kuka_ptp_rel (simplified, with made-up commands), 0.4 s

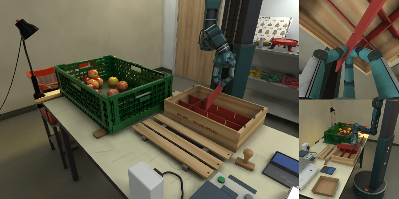R joints -61 -6 123 37 -96 121, 160 277 172, 2 3 -100, 64 -77 -1, 0, tips 0 -11 152, 5 3 150, -5 3 151. Torso joints 765. Base. Camera 755 1016 532, -26 -85 -45, -96 30 0

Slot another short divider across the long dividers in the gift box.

PTP_REL {A1 -0.46, A2 -0.97, A3 -3.12, A4 -0.77, A5 3.54, A6 -2.36}
GRIP(40.1)
